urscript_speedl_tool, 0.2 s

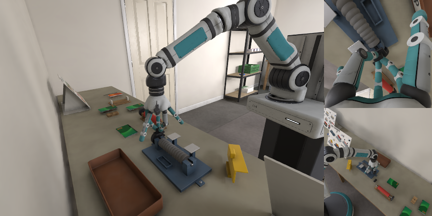R -31 311 570, -1 100 0, -61 -1 79, 10, tips 0 -12 145, 102 -33 138, 7 12 145, -6 12 145, -102 -33 139. Base. Camera 421, -2 36 93, 100 6 0

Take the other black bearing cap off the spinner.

speedl(in_tool([0.030, 0.081, -0.070, 0.01, -0.03, -0.58]), a=5)
rq_move(227)
set_thumb([0.000, 0.000, 0.000])
set_index([-0.013, 0.006, 0.010])
set_middle([0.000, 0.000, 0.000])
set_ring([0.000, 0.000, 0.000])
set_little([0.000, 0.000, 0.000])
set_base([0.000, 0.000, 0.00])
